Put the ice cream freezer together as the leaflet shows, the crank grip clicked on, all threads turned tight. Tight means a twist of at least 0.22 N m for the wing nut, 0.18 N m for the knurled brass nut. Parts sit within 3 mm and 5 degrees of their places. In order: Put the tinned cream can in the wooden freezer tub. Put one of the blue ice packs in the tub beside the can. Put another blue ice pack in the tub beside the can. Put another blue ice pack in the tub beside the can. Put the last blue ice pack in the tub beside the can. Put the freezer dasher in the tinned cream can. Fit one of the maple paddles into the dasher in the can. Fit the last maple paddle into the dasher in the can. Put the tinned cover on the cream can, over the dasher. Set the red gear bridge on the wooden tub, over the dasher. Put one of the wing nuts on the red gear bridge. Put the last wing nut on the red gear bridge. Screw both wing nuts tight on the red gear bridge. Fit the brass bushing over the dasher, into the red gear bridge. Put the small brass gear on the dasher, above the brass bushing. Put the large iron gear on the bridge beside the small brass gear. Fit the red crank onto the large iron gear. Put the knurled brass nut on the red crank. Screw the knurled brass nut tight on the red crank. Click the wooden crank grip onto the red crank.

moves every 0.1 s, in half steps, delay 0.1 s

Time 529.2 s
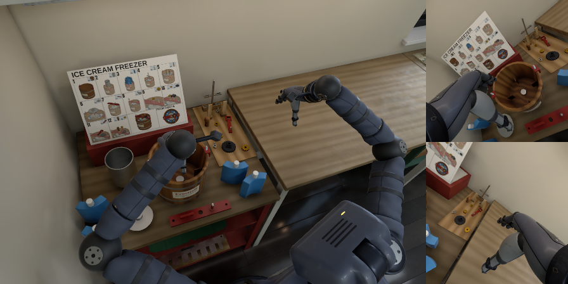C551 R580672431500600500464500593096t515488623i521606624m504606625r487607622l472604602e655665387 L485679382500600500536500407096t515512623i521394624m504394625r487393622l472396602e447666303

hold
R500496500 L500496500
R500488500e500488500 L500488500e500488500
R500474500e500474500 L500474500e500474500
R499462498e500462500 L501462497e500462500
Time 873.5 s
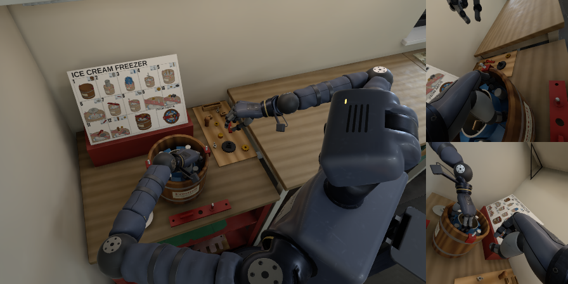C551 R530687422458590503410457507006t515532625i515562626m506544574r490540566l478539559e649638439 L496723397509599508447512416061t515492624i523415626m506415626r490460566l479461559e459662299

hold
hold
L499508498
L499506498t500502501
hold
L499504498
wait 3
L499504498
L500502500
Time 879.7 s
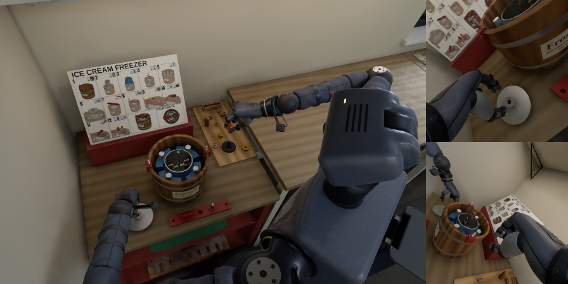C551 R530687422458591503410457507006t515532625i515562626m506544574r490540566l478539559e649638439 L445740364500600500519500402039t515481624i523426625m506426626r490459566l479461560e457659268

L501560497
L500556500
L500550500
L500540500500500500500
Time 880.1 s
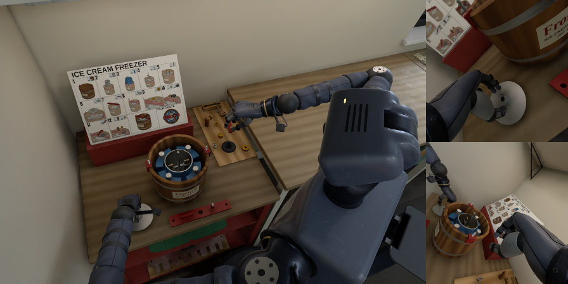C551 R530687422458591503410458507006t515532625i515562626m506544574r490540566l478539559e649638439 L445751364500600500519500402039t515481624i523426625m506426626r490459566l479461560e459665270

L499522498
hold
L501506497
Lt500496500i500503500m500504500
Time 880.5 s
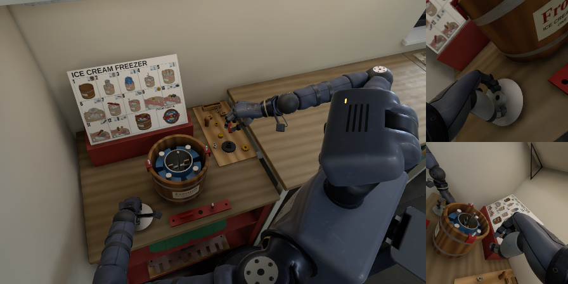C551 R530687422458590503410457507006t515532625i515562626m506544574r490540566l478539559e649638439 L445756364500600500518500402039t515481624i523426625m506427625r490459566l479461560e459668272

Lt500488500i500511500m500512500
hold
Lt500488500i500511500m500509500
Lt500496499i500501500m500503499
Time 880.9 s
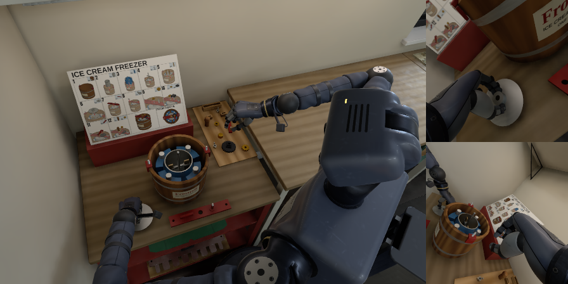C551 R530687422458590503410457507006t515532625i515562626m506544574r490540566l478539559e649638439 L445756364500600500519500402025t515475625i524435625m506435626r490459566l479461560e459668272

Lt501485496i499505498m500507497r500500498l500500498
Lt503474491i498509496m499512494r500500497
Lt503471490i498512496m499514494l501500497
Lt503471490i498514496m499515494r499500497
Lt503472490r499500497l501499498
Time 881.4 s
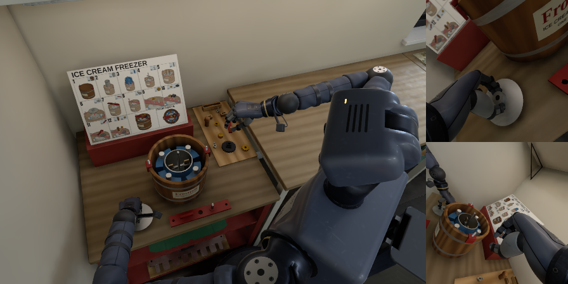C551 R530687422458590503410457507006t515532625i515562626m506544574r490540566l478539559e649638439 L445756364500600500518500402022t515473624i523435625m506435625r491459563l479461557e459668272

Ll501500498
Lr500500497l500500498
hold
Lr500499497l500500498
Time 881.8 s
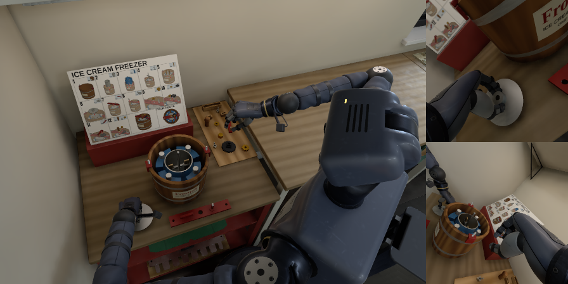C551 R530687422458590503410457507006t515532625i515562626m506544574r490540566l478539559e649638439 L445756364500600500518500402022t515473624i523435625m506436625r490460559l479460554e459668272

hold
Lr500499498l500499498
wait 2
L502486499r500499499l500499499
L502464499
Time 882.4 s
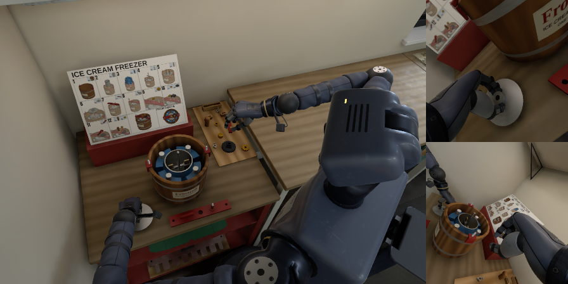C551 R530687422458590503410457507006t515532625i515562626m506544574r490540566l478539559e649638439 L445756364500600500518500402022t515473624i523435625m506436625r490458557l478459552e459668272

L503432508500498500500e490466484
L510412511500496500500e489458485
L514400516500494500500e490458489
L514396516e492458488
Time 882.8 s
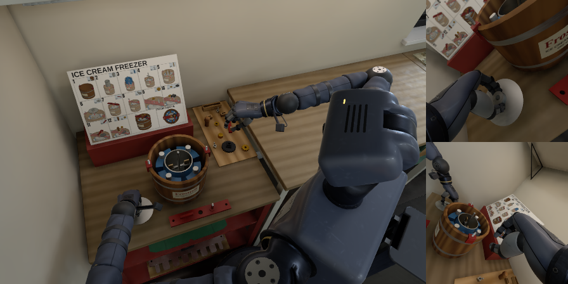C551 R530687422458591503410458507006t515532625i515562626m506544574r490540566l478539559e649638439 L446741365500600500520500402022t515473624i523435625m505436625r490458556l478459551e458662269

L514394516500496500500e492458494
L514396516500494500500
L515394518
L517394518499496498500
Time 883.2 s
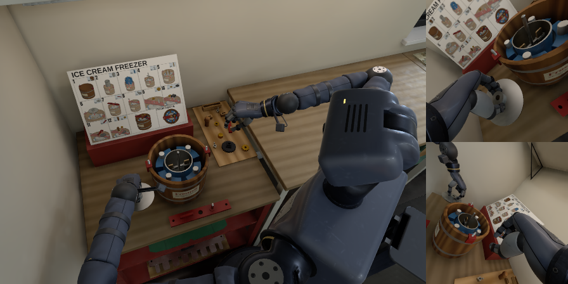C551 R530687422458591503410458507006t515532625i515562626m506544574r490540566l478539559e649638439 L450716369500600500524500403022t515473624i523435625m505436625r490458556l478459551e456651267

L517394518499494498500
L518398521e494454513
L527404531500496500500
L538414544500494500500
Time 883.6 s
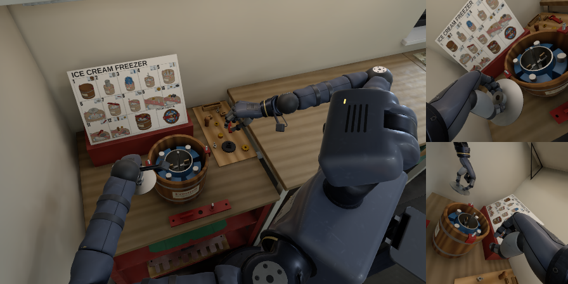C551 R530687422458591503410458507006t515532625i515562626m506544574r490540566l478539559e649638439 L453696373500600500527500404022t515473624i523435625m505436625r490458556l478459551e455644269

L551438559500494500500
L562460572500494500500
L567480579500494500500e503484590
L567494581500494500500e509486596
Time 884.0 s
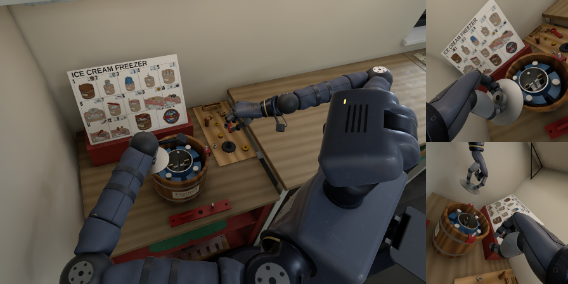C551 R530687422458591503410458507006t515532625i515562626m506544574r490540566l478539559e649638439 L467684389500600500532500405022t515473624i523435625m505436625r490458556l478459551e454638287

L569500580500496500500
L568500576500496500500
L553508556
L533516535
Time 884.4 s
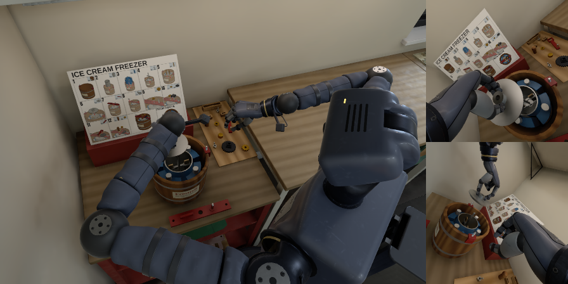C551 R530687423458591503410457507006t515532625i515562626m506544574r490540566l478539559e649638439 L480685404501600499535499406022t515473624i523435625m505436625r490458556l478459551e458637306

L513514514t502473490i498515495r500499499
hold
hold
hold
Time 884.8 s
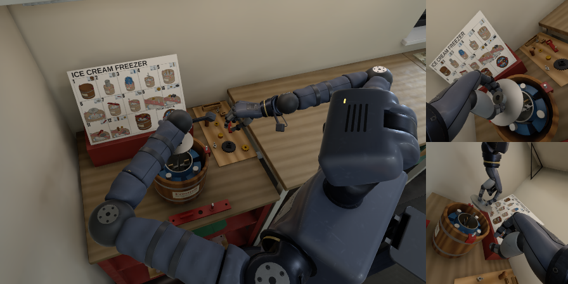C551 R530687422458591503410458507006t515532625i515562626m506544574r490540566l478539559e649638439 L482687406500600500535500406022t515473624i523435625m505436625r490457556l478459551e459638308

L500520500
L498542501500498500500
L497556499e500522500
L498556501
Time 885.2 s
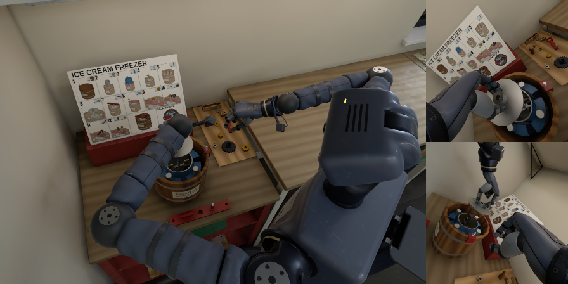C551 R530687423458591503410458507006t515532625i515562626m506544574r490540566l478539559e649638439 L482694406500600500536499407022t515473624i523435625m505436625r490457556l478459551e459642308

L500544500
L502526499
L502518499
L502516499
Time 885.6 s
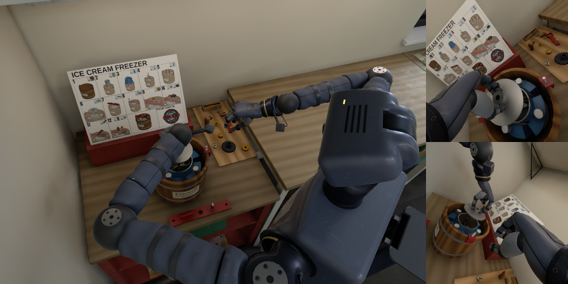C551 R530687423458591503410458507006t515532625i515562626m506544574r490540566l478539559e649639439 L482701406501600500536499407022t515473624i523435625m505436625r490457556l478459551e459645309

L499508498
hold
hold
hold
L500516500
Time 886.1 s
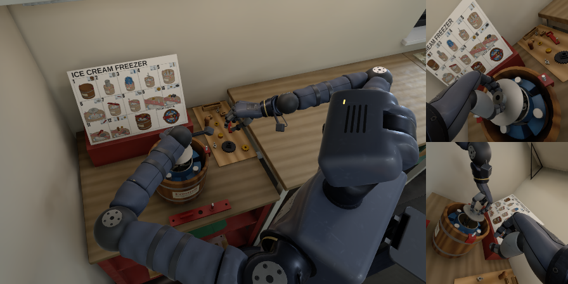C551 R530687422458591503410458507006t515532625i515562626m506544574r490540566l478539559e649639439 L482703406501600500536500407022t515473624i523435625m505436625r490457556l478459551e459647309

L500534500
L500544500t501473490
L501542502
L500536500
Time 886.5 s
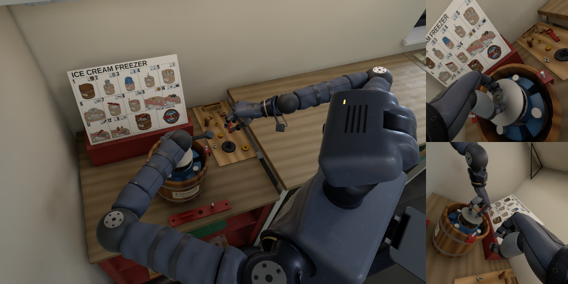C551 R530687422458591503410458507006t515532625i515562626m506544574r490540566l478539559e649639439 L482709406501600500536499407022t515473624i523435625m505436625r490457556l478459551e460650309

L502524499
L502518499e503506501
L500516500e503504501
Le501500502
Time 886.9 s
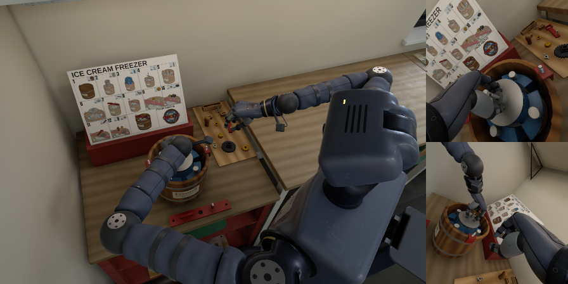C551 R530687422458590503410457507006t515532625i515562626m506544574r490540566l478539559e649638439 L482715406501600500536499407022t514473624i523435625m505436625r490457556l478459551e460653309

hold
hold
hold
L499502498t501479494i499511497m500511496
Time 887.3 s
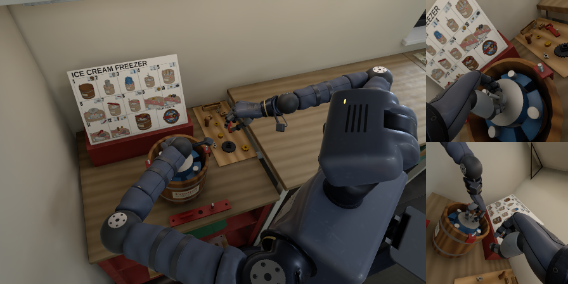C551 R530687422458591503410457507006t515532625i515562626m506544574r490540566l478539559e649638439 L482716407500600500536500407022t514473624i523435625m505436625r490457556l478459551e461654309

Lt500493499i500504499m500504499
L500500500t500501500i500499500m500499500
Lt500502500i499498500m500498500
Lt500502500i499496500m500496500
Lt500503500i500496500m500495500
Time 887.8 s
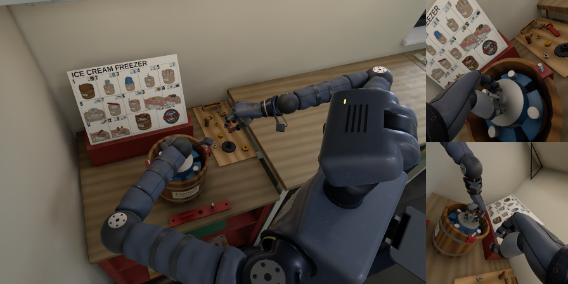C551 R530687422458591503410457507006t515532625i515562626m506544574r490540566l478539559e649638439 L482716407500600500536500407027t514476624i523434625m505434625r490457556l478459551e461654309

Lt501506500i500491500m500491500r500502504l500500503
Li501494500m501491500l500501503
Lt501503500i500495500m501492500r500502507l501502506
Lt501500500r500500504l501501503
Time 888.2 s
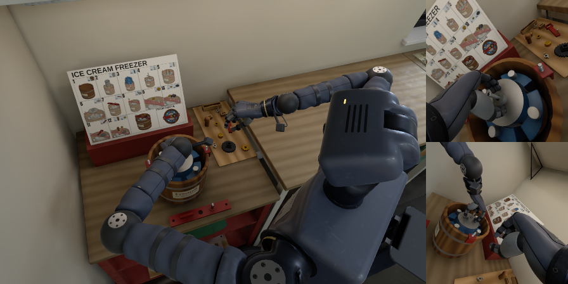C551 R530687422458591503410457507006t515532625i515562626m506544574r490540566l478539559e649638439 L482716407500600500536500407040t515481625i523426625m506425625r490459559l478459554e461654309

Lt500499500i501500500r500500502l500500503
Li500501500m501500500r500500502l500500502
Li500501500m500501500
Lr500500502
L499496498m500502500r500500502l501500501
L499476498m500502500
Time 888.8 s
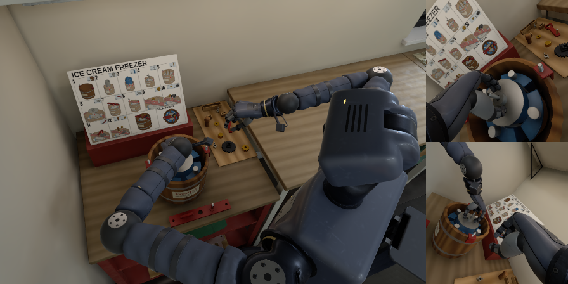C551 R530687422458591503410457507006t515532625i515562626m506544574r490540566l478539559e649638439 L482716407500600500536500407041t515480624i524426625m507423625r490459564l478460558e461654309

L500452500m500502500
L500440500
L502446499
L500468500m500501500l500501501
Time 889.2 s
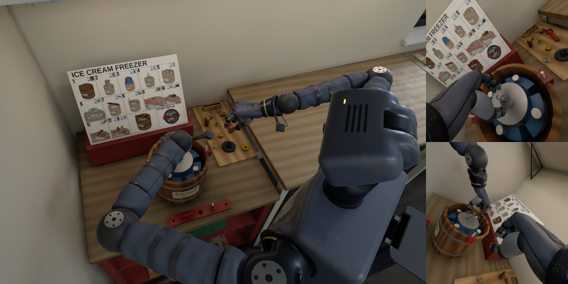C551 R530687422458590503410457507006t515532625i515562626m506544574r490540566l478539559e649638439 L482705406500600500536500407039t515480624i524426625m507426625r490459566l479460559e459648309

hold
L500498500
hold
hold
R500492500e500492500 L500494500e500488500
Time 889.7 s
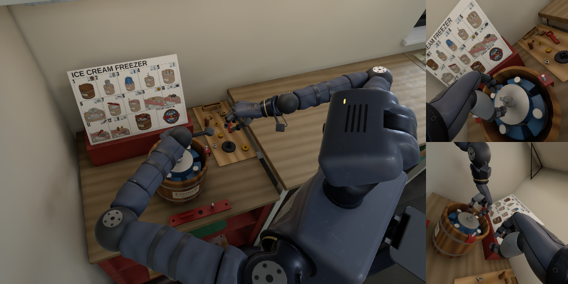C551 R530687422458591503410458507006t515532625i515562626m506544574r490540566l478539559e649638439 L482704406501600500536500407039t515480625i524426625m507426625r490459566l479461560e459647309

R500480500e500480500 L500482500e500474500
R500468500e500466500 L500466500e500464500
R500456500e500456500 L500456500e500458500
R501446497e502452499 L500448500e500450500
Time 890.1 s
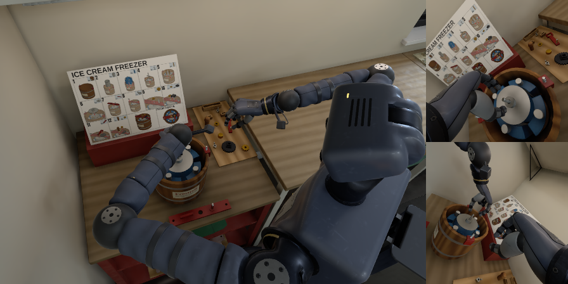C551 R530683423458591503410457507006t515532625i515562626m506544574r490540566l478539559e649634439 L482700407501600500536500407039t515480625i524426625m507426625r490459566l479461560e459643309

R502442499e504452499 L500442500e500448500
R500446500e502454499 L501446497e499450498
R500454500e498454501 L499454498e500454500
R499456498e498454501 L500456500e500456500
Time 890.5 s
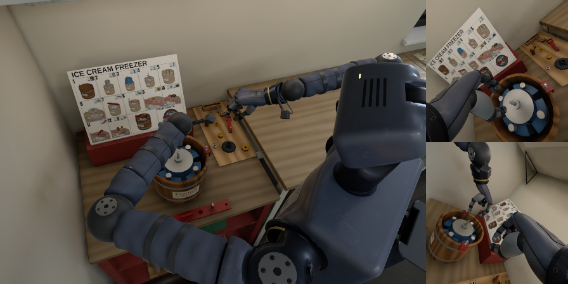C551 R530671423458590503410457507006t515532625i515562626m506544574r490540566l478539559e649624438 L482688406500600500536500407039t515480625i524426625m507426625r490459566l479461560e459632309

R500458500e500456500 L500458500e500458500
R500456500e500456500 L500458500e500456500
R500454500e500456500 L500456500e500456500
R500456500e500456500 L500454500e500456500
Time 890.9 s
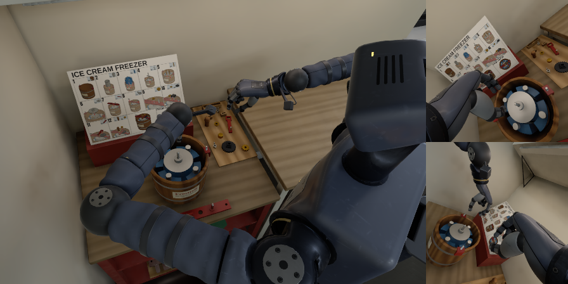C551 R530662423458591503410458507006t515532625i515562626m506544574r490540566l478539559e649614438 L482679406501600500536499407039t515480625i524426625m507426625r490459566l479461560e459622309

R499458498e500456500 L500458500e500458500
R500464500e498458501 L500464500e500460500
R500476500e498464501 L500476500e500468500
R500488500e497480503 L500488500
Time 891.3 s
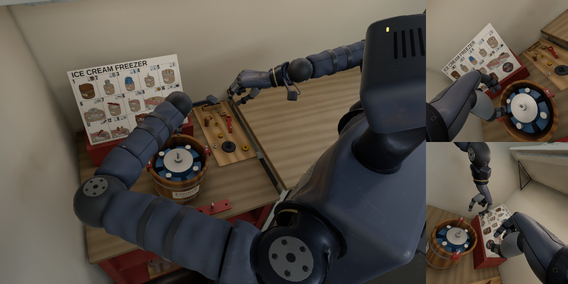C551 R530653422458591503410458507006t515532625i515562626m506544574r490540566l478539559e649605438 L482670407500600500536500407039t515480625i524426625m507426625r490459566l479461560e459613309

hold
L500500500
hold
hold
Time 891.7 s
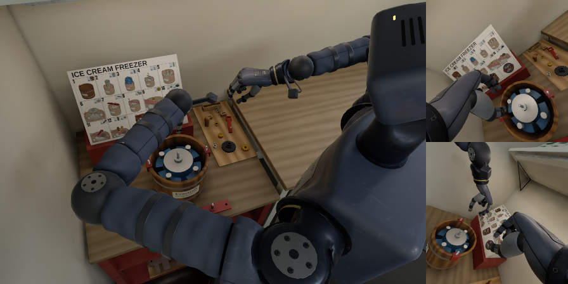C551 R530651423458591503410458507006t515532625i515562626m506544574r490540566l478539559e649602439 L482669407501600500536499407039t515480625i524426625m507426625r490459566l479461560e459611309

hold
R499500498
R499504498
R499508498501500497500
R499510496503500495500
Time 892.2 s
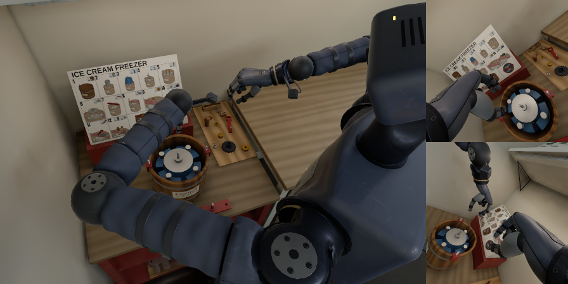C551 R530652422458591503410458507006t515532625i515562626m506544574r490540566l478539559e649602439 L482668407501600500536500407039t515480625i524426625m507426625r490459566l479461560e459611309

R498514494503500495500
R496520493503498495500e484508510
R495524491502498493500e482512510
R494526489504500492500e479514511 Le502502499
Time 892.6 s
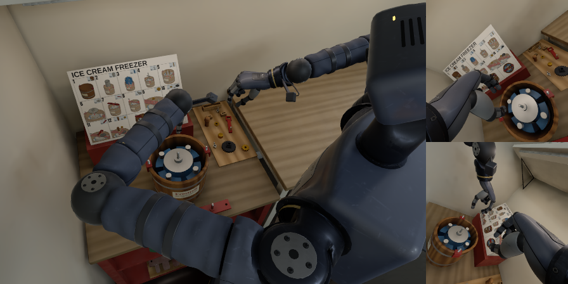C551 R530656421462592505408461505006t515532625i515562626m506544574r490540566l478539559e645603441 L482669406500600500536500407039t515480625i524426625m507426625r490459566l479461560e459611309

R493526485504500494500e477512512
R492532484503500495500e476516510
R492532482501500496500e475526508
R491532480500502494500e472528510
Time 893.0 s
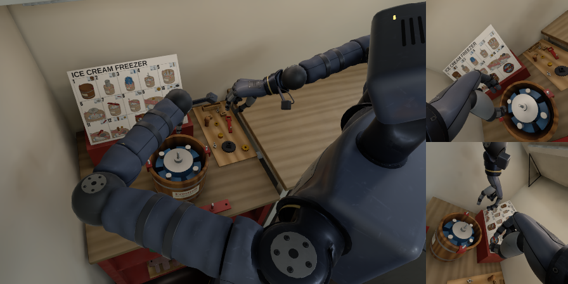C551 R528661419465594507406465504006t515532625i515562626m506544574r490540566l478539559e641606443 L482669406501600500536499407039t515480625i524426625m507426625r490459566l479461560e459612309

R490532476e473538507
R487532475499502498500e475540506
R489532474497504499500e475544502
R489532474496506499500e478550499
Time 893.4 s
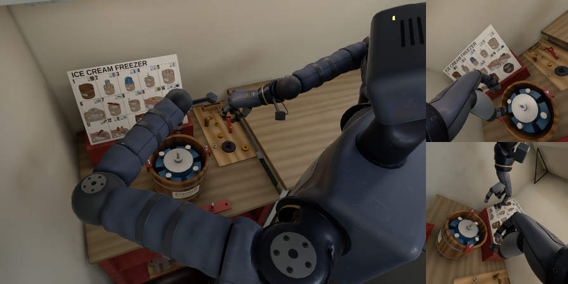C551 R526668414468595507405468506006t515532625i515562626m506544574r490540566l478539559e635613444 L482668407500600500536500407039t515480625i524426625m507426625r490459566l479461560e459612309

R492532475494508500500e485554494
R494530477494510500500e488558489
R497528478494512500500e493560485
R497526480492514503500e496560480
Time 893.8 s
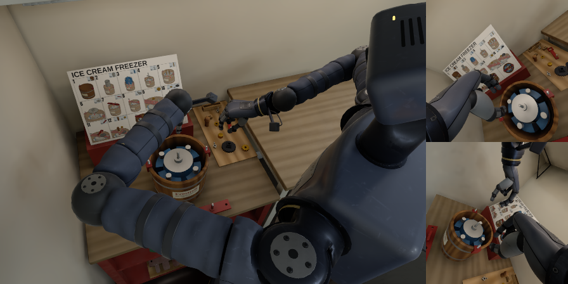C551 R524676408469595504406469514006t515532625i515562626m506544574r490540566l478539559e631628442 L482668407501600500536500407039t515480625i524426625m507426625r490459566l479461560e459612309

R499524484491516503500e501556478
R502524487492516501500e504554475
R505524490492518501500e507552472
R506522494492518501500e511548471
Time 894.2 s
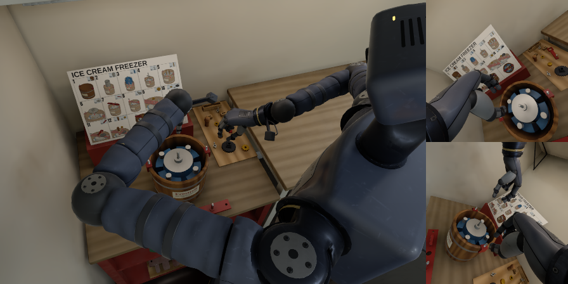C551 R524681405469595502408469525006t515532625i515562626m506544574r490540566l478539559e632637439 L482668407501600500536500407039t515480625i524426625m507426625r490459566l479461560e459611309

R509522497494518500500e514544472
R511520501494516500500e514538472
R511518501494516500500e514532474
R511516502496514499500e513526477
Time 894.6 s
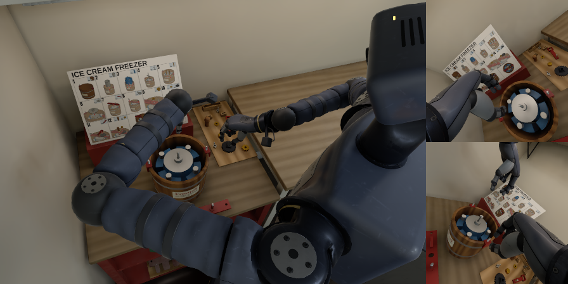C551 R526686404468595501412471538006t515532625i515562626m506544574r490540566l478539559e635646433 L482669407501600500536499407039t515480625i524426625m507426625r490459566l479461560e459612309

R511512502497512499500e510520480
R509510503497510499500e509516484
R505506503497506499500e506510487
R503504501497504499500e502506493
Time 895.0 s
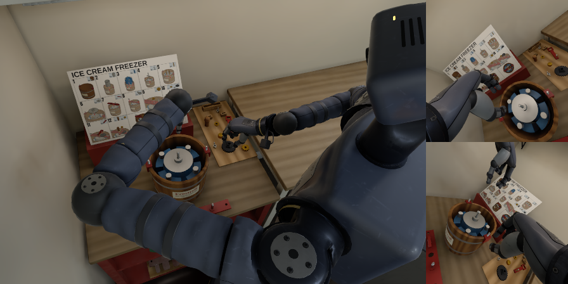C551 R528688405469595501416472547006t515532625i515562626m506544574r490540566l478539559e637651428 L482668407501600500536500407039t515480625i524426625m507426625r490459566l479461560e459612309

R502502499
hold
hold
R499520490497506499500t500498499i500502499 L503476491t500496500i500504500m500504500
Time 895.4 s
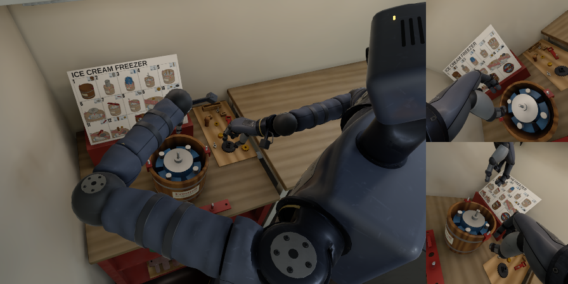C551 R529689405470595500417474549006t515532625i515562626m506544574r490540566l478539559e638652427 L482668407501600500536500407039t515480625i524426625m507426625r490459566l479461560e459611309

R499542479494514500500t500489499i500510499 L504450482t500495500i500505500m500505500
R497564467489522499500t500481500i500519500 L505424471501500497500t500495500i500505500m500505500e489460474
R497578459487528498500t500482500i500518500 L507408464503502495500i500501500m500501500e489450468
R495586455484530497500t500488500 L506400462t501488498i500506499m500505499r500500499l500499498e491444467
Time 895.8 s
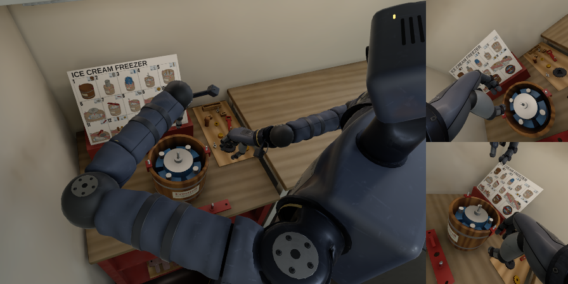C551 R528699400470595498424477560026t515519625i515575626m506544574r490540566l478539559e636659421 L483656402502600500536500407029t515476625i524431625m507431625r490459566l479461560e458607306

R496586457484530497500 L507402464501500496500t500495499i500503500m500502500r500501500l500500499
R497584459485530499500e488546428 L507400466501500496500t501486496i499508498m499507498r500500498l500499498
R499586458485530501500e488542428 L509402463501500496500t500505501i500499501m500499501r500500501l500500501
R499586458486530503500e490538425 L508402461501500496500
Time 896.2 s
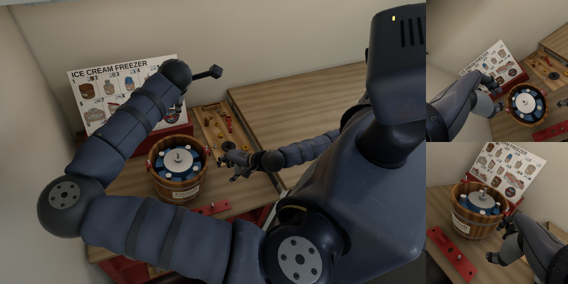C551 R527718390470595493439487578037t515511624i515582625m506544574r490540566l478539559e633672406 L484635394504600502535500406013t516465622i523437624m506436624r490460565l479461558e456596298

R499586458486530503500e488536426 L509406457501500496500t499509502i501496501
R499584458486530503500e486530427 L511412446503500495500
R498580463486530503500e483526432 L515428432503502495500
R499566473491520503500e486516452 L517460418501502496500
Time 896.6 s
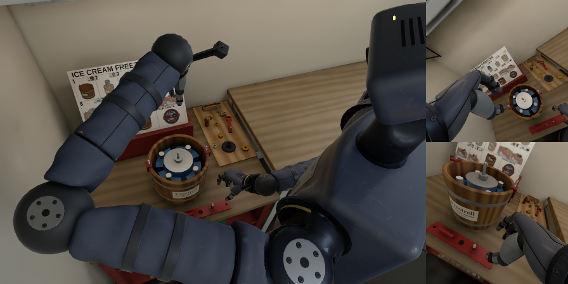C551 R527737381467594490458495591038t515511624i515582625m506544574r490540566l478539559e630680390 L487615384508600504535501406025t515474624i524433625m506433626r490459566l478461560e456587290

R499550484494510502500e489510472 L519496411500500494500
R500526494e492504488 L515542425500500494500
R500508500500502500500 L509578451501500496500
L504600475501500496500
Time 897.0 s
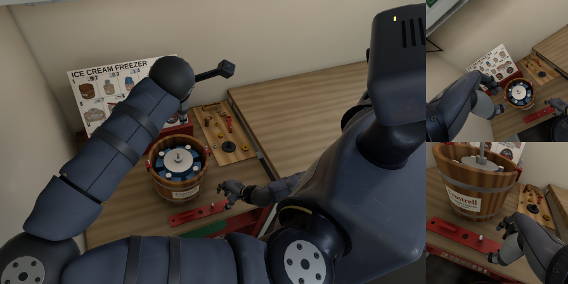C551 R527746378465593490465497594038t515511624i515582625m506544574r490540566l478539559e628682382 L490618367511599505535500406025t515474624i524433625m507433626r490459566l478461560e456588274

L501606491501500496500
L500606500501502496500
L500606500501502496500
L500606500503500495500e502548487
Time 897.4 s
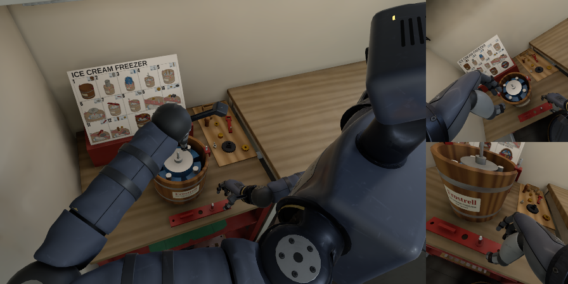C551 R527746378465593490466497594038t515511624i515582625m506544574r490540566l478539559e628682382 L491641365514599505534500406025t515474624i524433625m507433626r490459566l478461560e455600268

L499604498e504550488
L497604499501500497500e505554490
L498604501503500495500e508554493
L500606500e508556493
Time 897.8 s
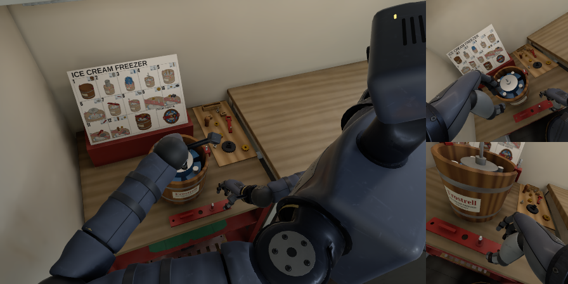C551 R527746378465593490466497594038t515511624i515582625m506544574r490540566l478539559e628682382 L490666365518598506534500406026t515474624i524433625m507433626r490459566l478461560e456614265

L500604500501500497500e510554499
L500604500501500497500e510550499
L498604501503500495500e513550500
L497606499e515552499
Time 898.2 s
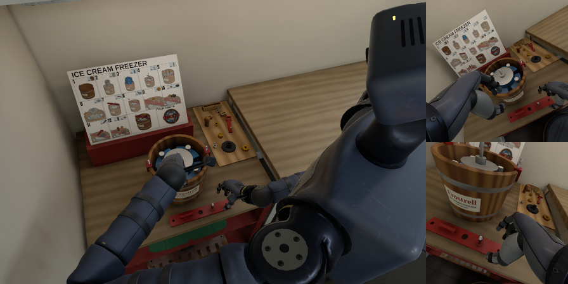C551 R527746378465593490466497594038t515511624i515582625m506544574r490540566l478539559e628682382 L490689365521597507534500406026t515474624i524433625m507433626r490459566l478461560e458626265

L499606498503500497500e516552503
L500604500503500497500
L498604501501500497500
L498604501501500497500
